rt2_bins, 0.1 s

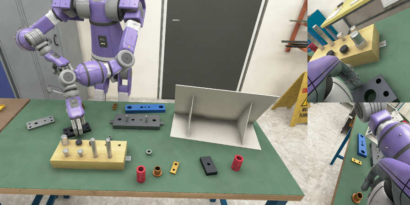R 340 -100 143, 0 0 -100, 9 100 0, 26, tips 16 18 107, 16 75 108, 6 43 75, -10 40 66. L 571 63 21, 0 0 -100, -78 -63 0, 63, tips 15 -7 124, 23 -84 125, 6 -87 125, -10 -40 66. Base. Camera 1212 513 632, -83 -13 -55, -18 98 3

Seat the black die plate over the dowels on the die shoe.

0 128 128 128 128 128 128 187 128 128 128 128 128 128 128 128 128 128 128 128 128 128 127 128 128 128 111 128 127 128 128 129 128 128 129 128 128 128 128 128 128 128
